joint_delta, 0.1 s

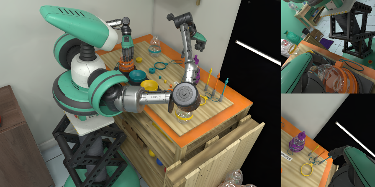R joints 115 55 -72 106 82 -96 49, 486 -197 1245, 1 0 -100, 100 1 1, 96, tips 15 -12 123, 23 106 124, 6 106 125, -10 40 67, -22 39 60. L joints 67 68 -57 99 119 -98 -88, 397 278 997, 0 -2 -100, 50 86 -2, 60, tips 15 -11 124, 21 -86 125, 4 -87 125, -13 -84 122, -27 -83 109. Torso joints 277. Base. Camera -295 -858 1848, 44 61 -66, 82 -57 2

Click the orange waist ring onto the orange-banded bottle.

Rt500500500i500500500m500500500r500500501l500500500 L498500499500499502499486t500497500i500501500m500503500r500501500l500499500 B500500500
